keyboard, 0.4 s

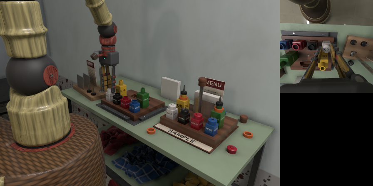R -144 365 986, 0 100 -1, -75 0 66, 30. Base. Camera 460, 0 37 93, 100 -1 0

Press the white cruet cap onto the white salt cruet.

> r6 s1 x9
